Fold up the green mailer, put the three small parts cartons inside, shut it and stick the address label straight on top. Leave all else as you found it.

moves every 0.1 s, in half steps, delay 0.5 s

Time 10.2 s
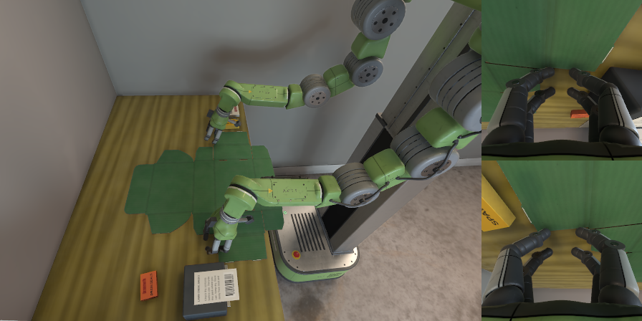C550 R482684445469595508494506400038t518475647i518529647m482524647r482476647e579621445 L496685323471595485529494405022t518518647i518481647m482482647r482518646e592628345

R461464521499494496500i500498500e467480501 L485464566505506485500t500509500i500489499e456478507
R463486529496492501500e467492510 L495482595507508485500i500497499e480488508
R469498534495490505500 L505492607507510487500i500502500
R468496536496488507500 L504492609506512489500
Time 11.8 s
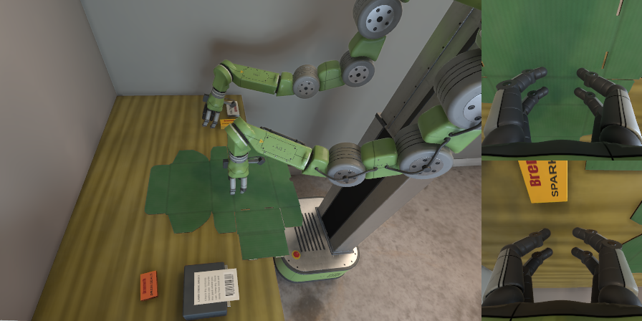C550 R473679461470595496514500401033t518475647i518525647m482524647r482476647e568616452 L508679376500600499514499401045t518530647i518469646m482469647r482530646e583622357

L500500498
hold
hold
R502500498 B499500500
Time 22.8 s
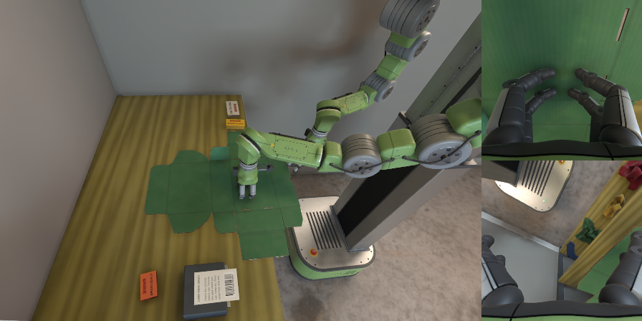C550 R586690418499600501421500439126t518399627i518603628m482600630r482400630e645625468 L516687375500600498514498401029t519527644i518482643m482483643r482519644e591617362

R486420497m500503498 Li500491502r500505501
R473426494
R456434493m500508494 Lt500501501r500504501
R449444492m500510492 Lm500493502
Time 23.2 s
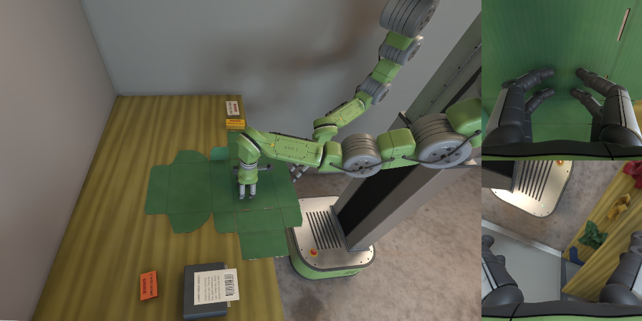C550 R584701415500600500419500441126t518399627i518603628m482600630r482400630e642628465 L516687375500600498514498401032t519528645i518480644m482480644r482523645e591617362

R445456489m500512490
R443470488m500512489e462490468 Le509512498
R439480490m500512489
R439490490m500512489
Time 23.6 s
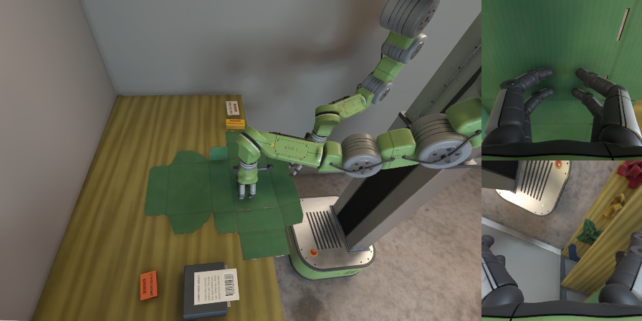C550 R581685415501600500419500441126t518399627i518603628m482595635r482400630e640625462 L516687376500600499514499401035t519528645i518478644m482478644r482525645e591617362

R439500490m500511489
R439510490m500511489
R443520490
R455522493
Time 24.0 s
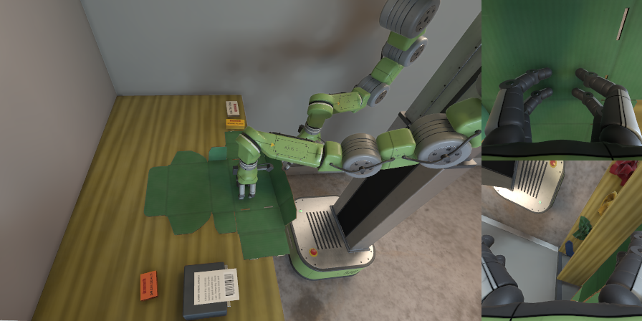C550 R571677413500600500419500441126t518399627i518603628m482599632r482400630e632624455 L516687376499600499514499401035t519528645i518477644m482477644r482525645e591617362

R472512496m500504494
Rm500504495
Rm500503495
Rm500502495
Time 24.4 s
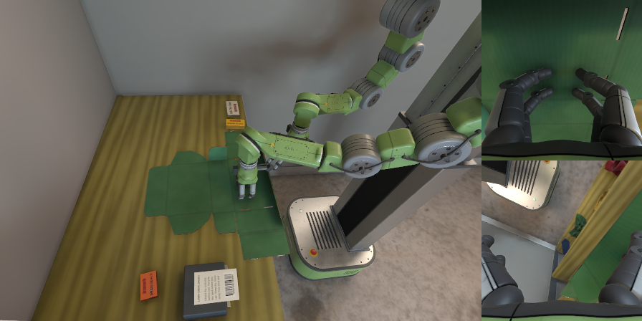C550 R559678411501600500419500441126t518399627i518603628m482605626r482400630e623625449 L516687376499600499514499401035t519528645i518477644m482477645r482525645e591617362

Rm500502495
Rm500501494
Rm500503492
Rm500505490
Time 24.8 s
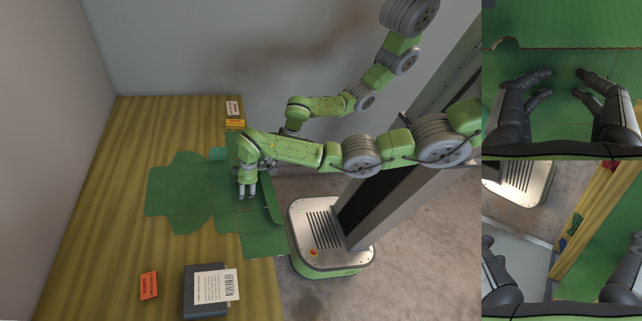C550 R555680411500600500420500441126t518399627i518603628m482605627r482400630e621625448 L516687375499600499514499401035t519528645i518477644m482477645r482525645e591617362

R507498504m500506488
R534484515500498498500m500508486
R556478524500496498500m500507487
R573492523m500505489
R568508526502496498500m500503491
R539514547501486496500m500502492
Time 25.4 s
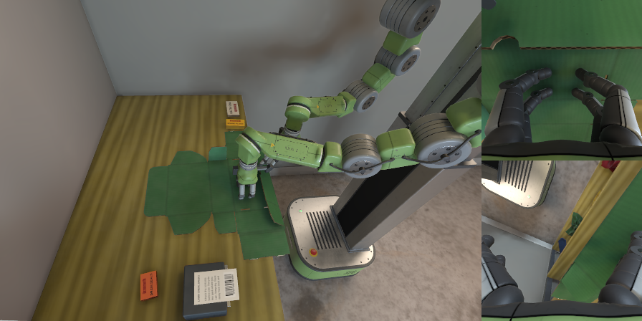C550 R555680411500600499420499441126t518399627i518603628m482606626r482400630e622625449 L516687375499600499514499401035t519528645i518477644m482477645r482525645e591617362

R509514567502476492500m500501495
R488512579502470492500m500497500
R477510581502466492500m500494504
R474508576502466492500m500493506e490484480 Le509512498
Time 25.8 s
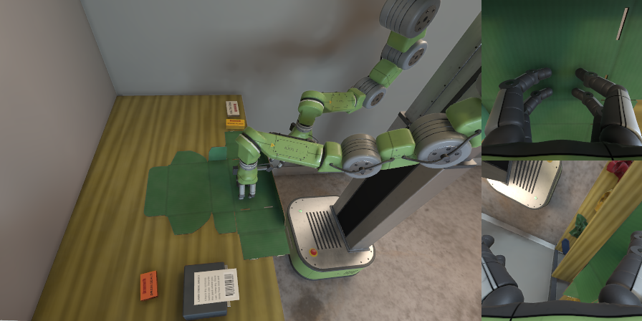C550 R569678416499600500421499438126t518399627i518603628m482611621r482400630e634624456 L516687375499600499514499401035t519528645i518477644m482477645r482525645e591617362

R470506567502466492500m500496503
R466506554499466494500m500499500
R460504545499466496500
R459504539499466496500
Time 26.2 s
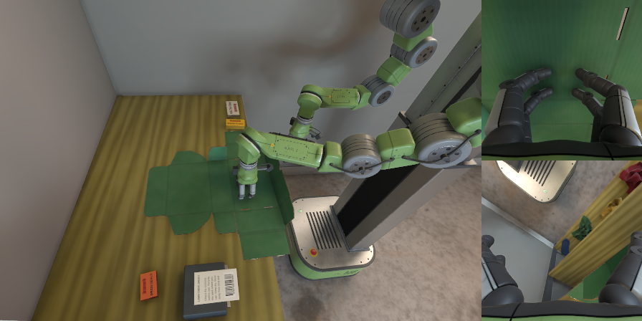C550 R569680432504600500437503423126t518399627i518603628m482607625r482400630e639622455 L516687375499600499514499401035t519528645i518477644m482477645r482525645e591617362

R460504537499466496500
R459504539499466496500
R461504539499466496500
R461504539499466496500
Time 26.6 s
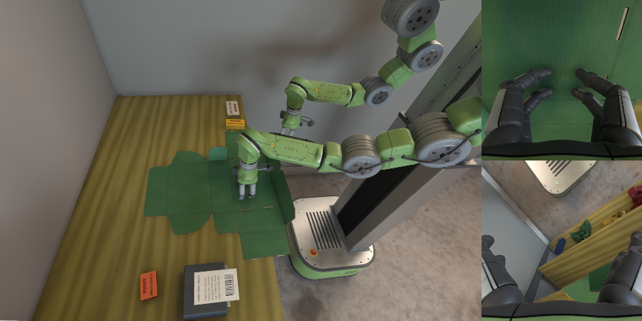C550 R562681445509600500458504409126t518399627i518603628m482599633r482400630e633620452 L516687375499600499514499401035t519528645i518477644m482477645r482525645e591618362

R461502529501478496500
R467500503502506498500
R476498479504528501500m500504495
R489496463506536501500m500505494
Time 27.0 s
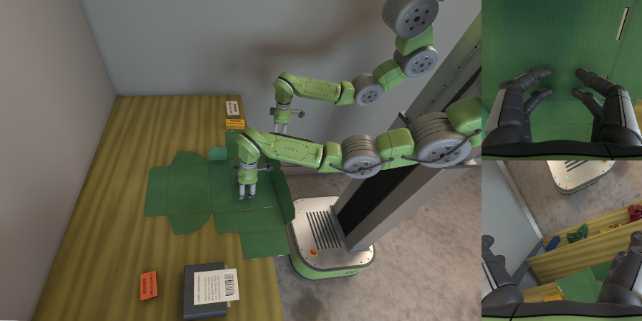C550 R554682453512599501483503401126t518399627i518603628m482598633r482400630e623619451 L516687375499600499514499401035t519528645i518477644m482477645r482525645e591618362

R499496453506532501500m500506493
R503498444m500507491
R506500432m500508489
R507500418m500510486
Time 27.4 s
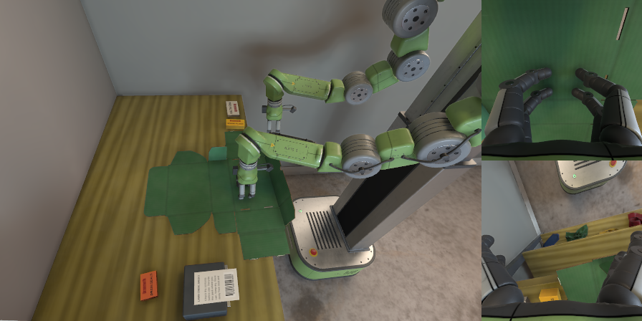C550 R547682455514599502483504402126t518399627i518603628m482598633r482400630e615619451 L516687375500600499514499401035t519528645i518477644m482477644r482525645e591618362

R508502420m500515481
R506502452m500515480
R501502484498500500500m500510484
Ri500501499m500507487
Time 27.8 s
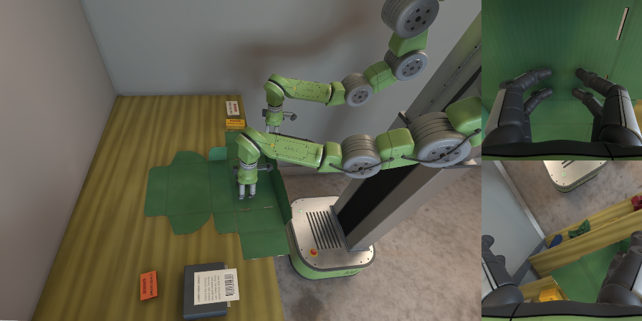C550 R548681444513599503469507405126t518399627i518603628m482595636r482400630e616620450 L516687376500600499514499401035t519528645i518477644m482477644r482526645e591618362

R498500502m500504491
Rm500503492
Ri500501498m500502492
Rm500502493
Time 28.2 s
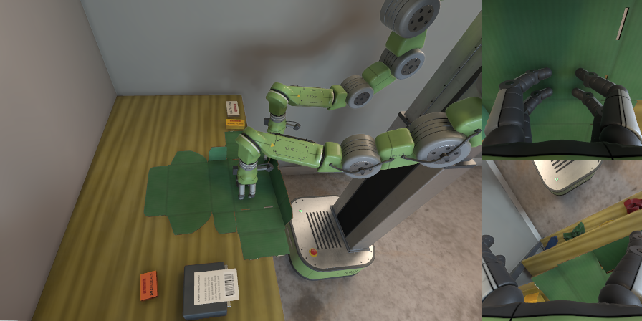C550 R550682433514599503469507405126t518399627i518602629m482609623r482400630e616621449 L516687375499600499514499401035t519528645i518477644m482477644r482525645e591618362

Rm500502493
Rm500502493
Ri500504496m500502493
R496500499i500505496m500502493
Ri500506495m500502493
Rm500502493
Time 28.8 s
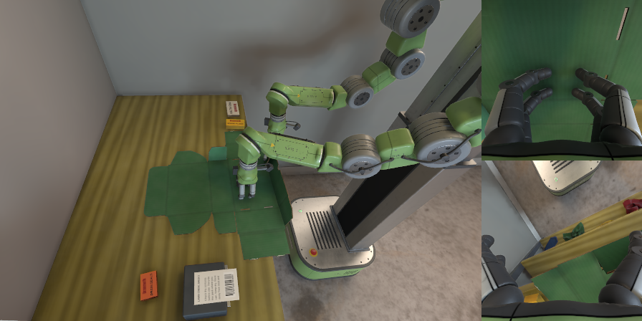C550 R550681433514599502469506405126t518399627i518599631m482611620r482400630e616621449 L516687375499600499514499401035t519528645i518477644m482477644r482525645e591618362

Ri500505496m500502493
Rm500502493
R498500500m500502493
R492500527m500502493
R488500561i500501498m500501493
R480502580500494500500i500500499m500501494e490488510 Le509510498
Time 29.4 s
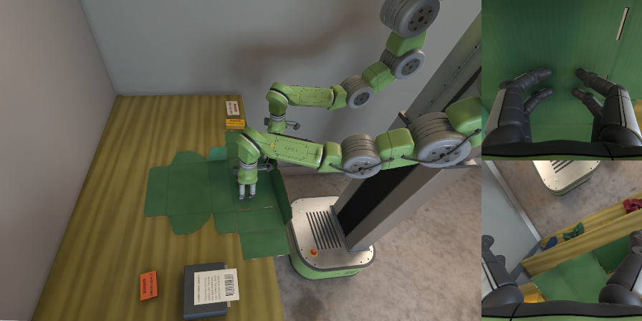C550 R549681433514599502469507405126t518399627i518602629m482611620r482400630e615621449 L516687375500600499514499401035t519528645i518477644m482477644r482525645e591618362

R471502582498484500500t500502501i500497501m500496500r500502501
R469492563498480502500t500507506i500492504m500485511r500508504
R469478541499482504500t500512511i500488508m500479516r500513509 L510528500
R467456512499484506500t500512510i500487508r500513508 L506502493506500501500
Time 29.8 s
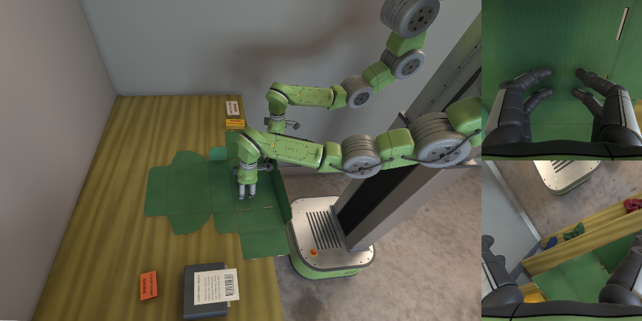C550 R548681437514599502469506405126t518399627i518605626m482612619r482400630e615621450 L516687375499600499514499401035t519528645i518477644m482477644r482525645e591618362

R464438487498484508500t500513509i500488508m500488507r500512508 L502472482511500504500
R457430479498482510500t500507504i500494504m500489507r500507504 L488456461518500512500t500502501r500503501
R453430480498478508500t500504503i500496503m500494504r500504503 L479456443527502520500t500502501i500497501m500497501r500503501
R457450463498476508500t500502502i500497502m500496503r500503502 L476468436530502522500r500502501
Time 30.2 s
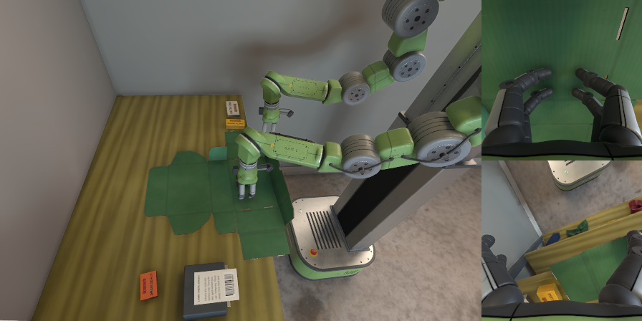C550 R543680453513599502480504402126t518403630i518595633m482603628r482405633e611618451 L516687375500600499514499401035t519528645i518477644m482477644r482525645e591618362

R462476435498476508500t500503502i500497502m500496503 L473478433531502520500
R471500421496478507500t500501500i500497501m500497501r500503501 L471484433531502520500
R478510418497482505500t500508503i500487506m500487506r500513506 L469490432530502522500
R488520418499486504500t500499499i500501500m500499500r500499500 L470494435530502522500
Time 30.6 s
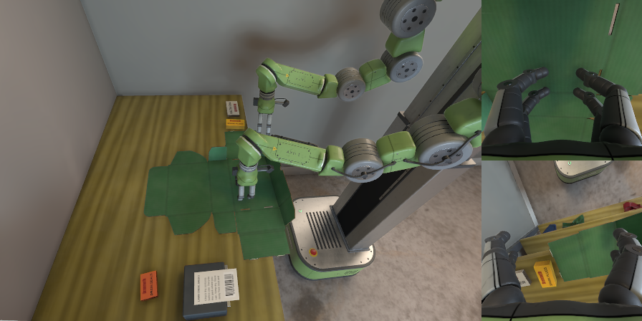C550 R533667451506600501493502400126t518416640i518584641m482586639r482417641e605613451 L513681370494599509513509401042t519529646i518471646m482471646r482529646e595620356

R498530420499490504500t500505502i500492503m500492504r500508503 L472494435529502520500
R503548437500494502500t500497500i500505498m500504499r500494498 L472496435529502520500
R504566460t500499500r500496498 L472500435530502522500
R505578476500498502500 L470506437530502522500
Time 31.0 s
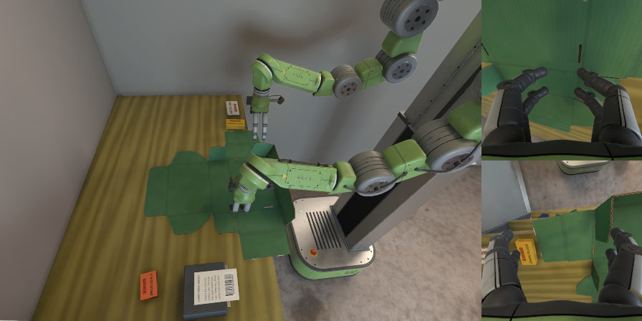C550 R526663437502600500510500400126t518419642i518580643m482581642r482420643e600612447 L507676356479593532508534406046t519531647i518469647m482470647r482530647e596621346

R506584483502500502500 L470508439529502520500
R504574491 L482504458518500514500
R502556498502500500500 L495500483
R504530503 L504500501500500502500
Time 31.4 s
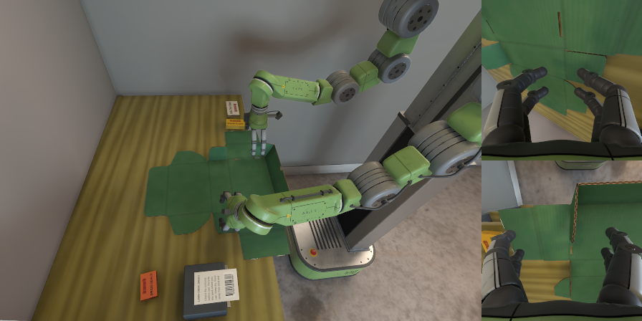C550 R524672422500600501516501401126t518421644i518576645m482577644r482423645e598616443 L499675343467579552500555416046t519531647i518469647m482469647r482530647e592618335

R509524506504500501500
L500500502
hold
Ri500497501m500497501
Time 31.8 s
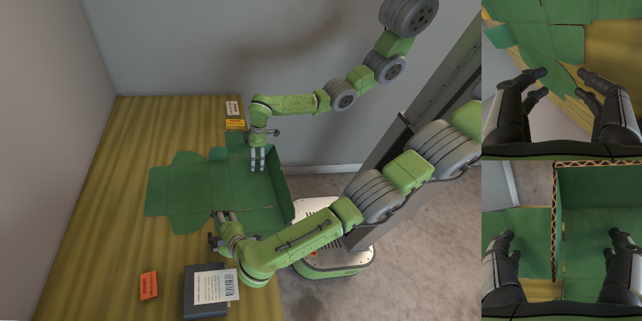C550 R524687418500600502517502401126t518420643i518581643m482581643r482420643e598621442 L494676332459564565492568427046t519531647i518469647m482469647r482530647e585610325

R509522504505502507500i500496502
R509524506504502519500 L500498500
R509526506503502525500i500499501m500499501 L500498500
R507530506505502526500t500504503i500494503m500494503r500506503
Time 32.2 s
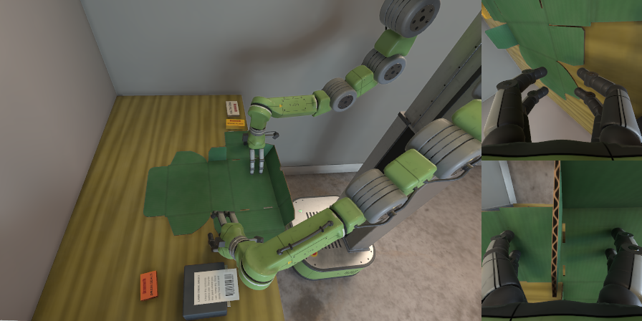C550 R524688418499600501517501402126t518419643i518583642m482582642r482420643e598621442 L494676332458564564491568427046t519531647i518469647m482469647r482530647e585610325

R505532505505502526500t500509504i500487505m500487505r500513505 L496500499
R505534505503504525500t500513505i500481507m500480507r500519507 L494502501
R503536505505504517500t500512505i500482507m500482507r500517506 L491504523
Rt500512504i500483507m500484506r500515505 L488502549t500498500i500502500m500503500r500498500
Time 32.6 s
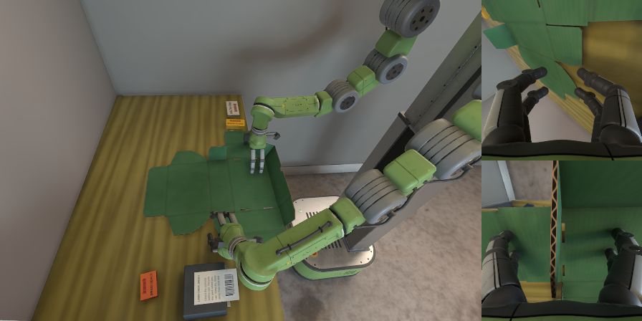C550 R524688418490599499517501401126t518419642i518583641m482582642r482419643e605624444 L494676332458564564491568427046t519531647i518469647m482469647r482530647e585610325

Rt500511504i500484507 L491494545491498496500t500492500i500508500m500506500r500492500
Rt500510504i500485506m500486505r500512504 L495484525479496494500t500494500i500511500r500495500
Rt500509504i500486506m500487505r500511504 L500478512473494492500t500500499i500505500m500506500r500495500
Ri500487506m500488505r500510504 L502476509473494492500i500505500m500506500r500495500
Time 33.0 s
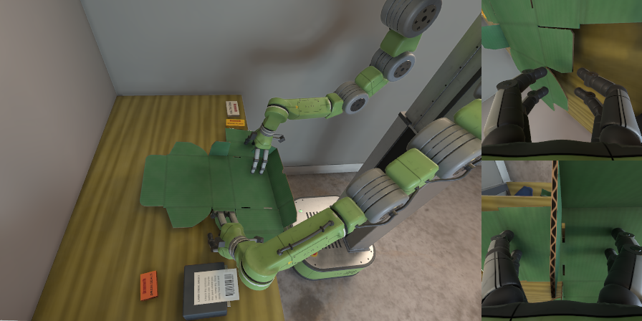C550 R525687418472596497517502401126t518419643i518582641m482581642r482422644e614627447 L494675333458564564491568427046t519531647i518469647m482469647r482530647e585610326

Rt500508503i500488505r500509503 L502472513473494491500t500492498i500507497m500509497r500491497
Rt500507503i500489505m500490504r500508503 L502466519471492490500t500479494i500522491m500522491r500477491
Rt500506503i500491505m500491504r500506503 L500462531471492490500t500470488i500534482m500534482r500466482
Rm500492504 L497464544471492490500t500475488i500531482m500531482r500469483
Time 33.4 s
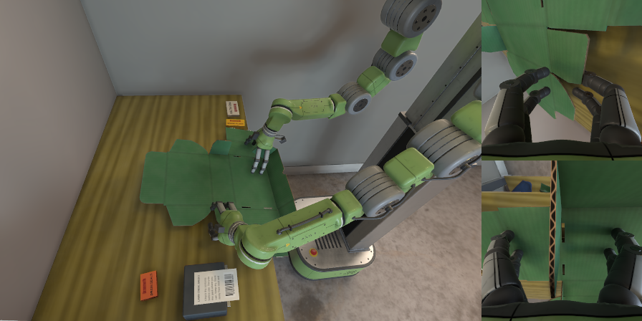C550 R525687418470595497517502401126t518420643i518582641m482580643r482423644e615627447 L494673340459572556494560420033t519526647i518477647m482475647r482525647e590616334

Ri500491504 L489472563473494491500t500510505i500483508m500486507r500514507
Rt500504502i500493504m500493504r500505502 L483482576473494491500t500512506i500478509m500484507r500516507
Rt500503501i500494503m500494503r500503501 L475504583473492491500t500513506i500476508
Ri500495502m500495502r500501500 L469528581471492490500t500508503i500490503
